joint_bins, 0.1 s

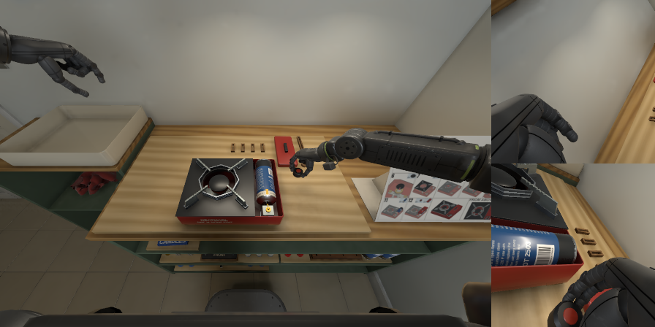R joints 99 60 -115 107 96 -35 2, 506 -190 107, -10 10 -99, 74 68 -1, 27, tips 13 18 105, 20 58 105, 6 58 106, -9 36 47, -18 35 43. L joints 140 76 -115 94 116 -60 -15, 524 359 405, 26 -16 -95, -81 50 -30, 22, tips 12 -15 105, 13 -63 106, 5 -37 62, -8 -34 55, -18 -33 50. Torso joints 748. Base. Head 0 48. Camera 132 0 566, 67 0 -74, 0 -100 0

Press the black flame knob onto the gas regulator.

133 125 128 135 141 121 113 39 128 128 128 128 128 128 128 128 128 128 128 128 128 128 128 129 127 129 126 129 126 128 69 128 128 128 128 128 128 128 128 128 128 128 128 128 128 128 125 128 128 128 128 128
